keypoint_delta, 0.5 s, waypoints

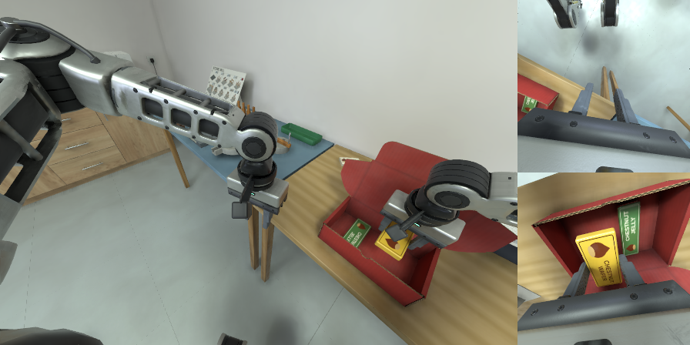R 339 387 224, 18 97 16, -66 0 75, 53. L -3 337 237, 0 100 0, -88 0 48, 38. Base. Camera 1260, 0 64 76, 100 0 0

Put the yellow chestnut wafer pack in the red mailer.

R501540499493501506506501492 B500500500
